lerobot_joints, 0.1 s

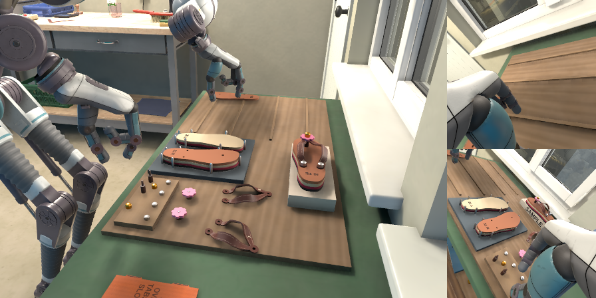R joints 80 93 -66 131 -105 41 -170, 533 -369 136, 0 0 -100, 85 53 0, 12, tips 22 35 153, 23 81 155, 8 55 93. L joints 114 46 -105 126 44 -96 124, 630 164 84, 1 -3 -100, -77 -64 1, 46, tips 22 -12 153, 21 -104 155, 9 -54 93. Torso joints 414. Base. Camera 880 -910 464, -21 86 -47, 97 23 0
{"right_j1.pos": 79.9, "right_j2.pos": 93.1, "right_j3.pos": -66.1, "right_j4.pos": 130.7, "right_j5.pos": -104.8, "right_j6.pos": 40.7, "right_j7.pos": -169.6, "right_grip.pos": 10, "right_thumb_x.pos": 21.5, "right_thumb_y.pos": 35.4, "right_thumb_z.pos": 153.5, "right_index_x.pos": 23.3, "right_index_y.pos": 80.6, "right_index_z.pos": 154.5, "right_middle_x.pos": 8.4, "right_middle_y.pos": 54.6, "right_middle_z.pos": 93.2, "left_j1.pos": 114.3, "left_j2.pos": 46.1, "left_j3.pos": -105.5, "left_j4.pos": 126.1, "left_j5.pos": 44.4, "left_j6.pos": -95.9, "left_j7.pos": 124.3, "left_grip.pos": 39, "left_thumb_x.pos": 21.7, "left_thumb_y.pos": -12.4, "left_thumb_z.pos": 153.1, "left_index_x.pos": 21.3, "left_index_y.pos": -103.7, "left_index_z.pos": 155.0, "left_middle_x.pos": 8.9, "left_middle_y.pos": -54.2, "left_middle_z.pos": 92.6, "t1.pos": 413.9, "forward.pos": 0.0, "left.pos": 0.0, "turn_left.pos": 0.0}

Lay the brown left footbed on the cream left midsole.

{"right_j1.pos": 79.9, "right_j2.pos": 93.1, "right_j3.pos": -66.1, "right_j4.pos": 130.7, "right_j5.pos": -104.7, "right_j6.pos": 40.8, "right_j7.pos": -169.6, "right_grip.pos": 10, "right_thumb_x.pos": 21.6, "right_thumb_y.pos": 35.1, "right_thumb_z.pos": 153.9, "right_index_x.pos": 23.2, "right_index_y.pos": 81.1, "right_index_z.pos": 154.6, "right_middle_x.pos": 8.2, "right_middle_y.pos": 54.6, "right_middle_z.pos": 93.5, "left_j1.pos": 112.6, "left_j2.pos": 47.8, "left_j3.pos": -102.7, "left_j4.pos": 123.3, "left_j5.pos": 51.4, "left_j6.pos": -104.4, "left_j7.pos": 136.1, "left_grip.pos": 39, "left_thumb_x.pos": 21.7, "left_thumb_y.pos": -12.2, "left_thumb_z.pos": 153.1, "left_index_x.pos": 21.4, "left_index_y.pos": -103.8, "left_index_z.pos": 155.0, "left_middle_x.pos": 8.9, "left_middle_y.pos": -54.2, "left_middle_z.pos": 92.7, "t1.pos": 413.4, "forward.pos": -0.1, "left.pos": 0.0, "turn_left.pos": 0.0}
